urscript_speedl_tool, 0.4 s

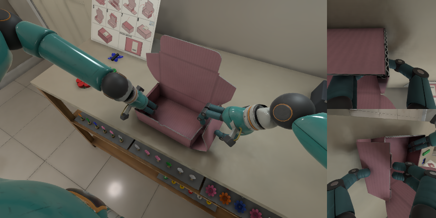R 123 472 266, -50 80 32, -67 -59 45, 44, tips 0 -31 129, 12 30 130, -12 29 131. L -86 542 404, 26 90 36, -80 -1 60, 4, tips 0 14 129, 12 -8 129, -12 -7 130. Base. Camera 1320, -4 81 58, 100 4 0

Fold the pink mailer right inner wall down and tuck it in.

speedl(in_tool([-0.002, 0.114, 0.049, 0.36, -0.01, 0.00]), a=5) # right
rq_move(170) # right
set_thumb([0.000, 0.002, -0.001]) # right
set_index([0.000, 0.000, 0.000]) # right
set_middle([0.000, 0.000, 0.000]) # right
speedl(in_tool([0.000, 0.000, 0.000, 0.00, 0.00, 0.00]), a=5) # left
rq_move(255) # left
set_thumb([0.000, 0.000, 0.000]) # left
set_index([0.000, 0.000, 0.000]) # left
set_middle([0.000, 0.000, 0.000]) # left
set_base([0.000, 0.000, 0.000])
